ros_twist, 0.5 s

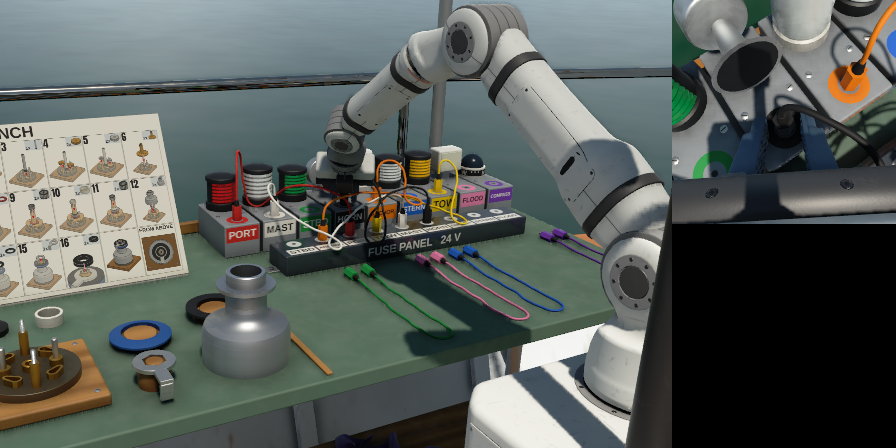R 827 4 938, 56 -32 -76, -50 -87 0, 28. Camera -517 771 1429, 82 -46 -34, -48 -88 3

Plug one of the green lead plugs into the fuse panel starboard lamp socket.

twist: {linear: {x: -0.047, y: 0.025, z: 0.064}, angular: {x: 0.01, y: -0.01, z: 0.03}}
gripper: {position: 0.028}
